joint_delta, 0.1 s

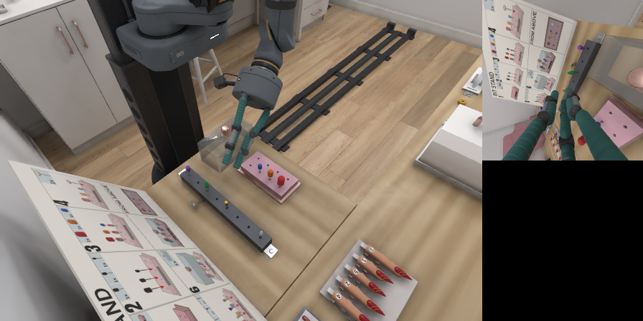R joints -34 38 41 142 -133 68 25, 504 -167 105, 26 -79 -55, -84 11 -54, 18. Torso joints 713. Base. Camera 805 -410 577, -46 42 -78, 71 70 -4

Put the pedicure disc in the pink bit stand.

R526556424484549357456500
